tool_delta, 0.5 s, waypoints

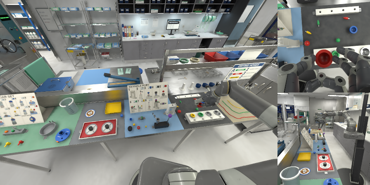R 544 625 524, -1 95 32, 100 1 0, 47, tips 0 -35 176, 30 44 178, 0 35 179, -30 -25 119. Base. Camera 839, 0 68 73, 100 0 0

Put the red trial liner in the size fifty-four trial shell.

R501645516491500523485t500509498i500500500m500485497r500500500 B500500500
